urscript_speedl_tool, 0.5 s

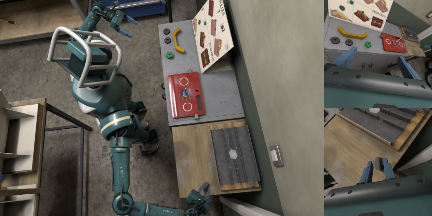R 93 1210 -43, 41 73 55, 80 0 -60, 28. L -282 1019 831, 80 52 -30, -17 -28 -95, 110. Base. Camera 1269, -10 94 32, 99 11 0

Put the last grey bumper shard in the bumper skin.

speedl(in_tool([-0.023, -0.001, 0.056, -0.01, 0.00, 0.01]), a=5) # right
rq_move(191) # right
speedl(in_tool([0.000, 0.000, 0.000, 0.00, 0.00, 0.00]), a=5) # left
rq_move(0) # left
set_base([0.000, 0.000, 0.000])
